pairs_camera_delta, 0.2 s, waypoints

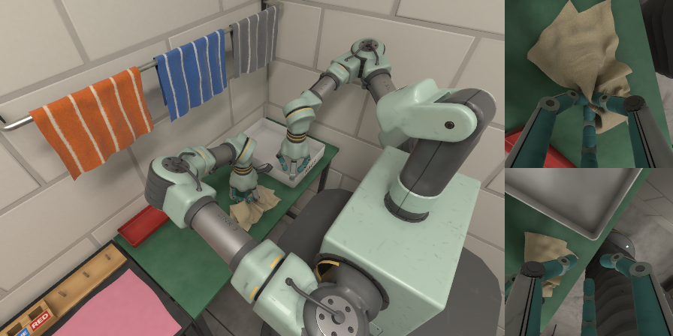R 138 11 933, 3 70 72, 78 43 -45, 39, tips 0 -28 146, 23 14 147, -24 14 146. L -25 107 944, 3 70 72, 80 42 -43, 4, tips 0 13 143, 8 -3 143, -8 -4 143. Base. Camera 1625, -3 -70 -72

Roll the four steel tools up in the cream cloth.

R: position x=+1 y=-1 z=+0 grip=+1 thumb thumb_x=+0 thumb_y=+0 thumb_z=+0 index index_x=+0 index_y=+0 index_z=+0 middle middle_x=+0 middle_y=+0 middle_z=+0 | L: position x=+0 y=+1 z=+1 rotation rx=-0.3 ry=+0.1 rz=-0.1 grip=-4 thumb thumb_x=+0 thumb_y=-8 thumb_z=-4 index index_x=-12 index_y=+6 index_z=-7 middle middle_x=+12 middle_y=+6 middle_z=-7 | base forward=+0 left=+0 turn_left=+0.0
